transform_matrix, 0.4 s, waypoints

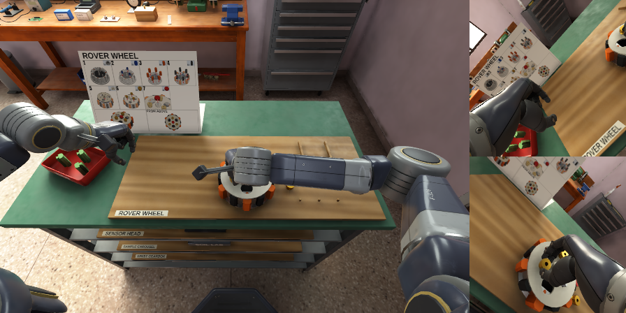R 450 3 99, -1 1 -100, 99 17 -1, 17, tips 15 30 124, 24 63 125, 5 63 125, -11 43 56, -22 42 51. L 474 297 173, 0 0 -100, -96 26 0, 17, tips 15 -25 124, 15 -69 126, 6 -43 74, -10 -40 66, -21 -39 59. Base. Head 0 52. Camera 108 1 637, 61 0 -79, 0 -100 0
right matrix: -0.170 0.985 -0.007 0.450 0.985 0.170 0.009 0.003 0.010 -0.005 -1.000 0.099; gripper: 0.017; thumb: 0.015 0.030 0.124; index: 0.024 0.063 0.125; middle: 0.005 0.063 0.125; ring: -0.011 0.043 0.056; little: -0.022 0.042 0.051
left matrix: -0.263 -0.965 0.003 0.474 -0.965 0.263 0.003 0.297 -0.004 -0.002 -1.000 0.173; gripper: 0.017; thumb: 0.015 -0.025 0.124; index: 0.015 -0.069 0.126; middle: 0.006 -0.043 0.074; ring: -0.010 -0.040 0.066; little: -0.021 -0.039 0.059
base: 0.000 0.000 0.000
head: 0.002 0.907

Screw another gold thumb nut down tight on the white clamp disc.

right matrix: 0.465 0.885 0.002 0.451 0.886 -0.465 -0.001 0.004 0.000 0.002 -1.000 0.098; gripper: 0.003; thumb: 0.015 0.034 0.123; index: 0.024 0.061 0.124; middle: 0.005 0.061 0.124; ring: -0.011 0.043 0.055; little: -0.021 0.041 0.052
left matrix: -0.263 -0.965 0.003 0.474 -0.965 0.263 0.003 0.298 -0.003 -0.002 -1.000 0.173; thumb: 0.014 -0.025 0.124; middle: 0.006 -0.043 0.075; ring: -0.010 -0.041 0.066; little: -0.021 -0.039 0.060
head: 0.003 0.907
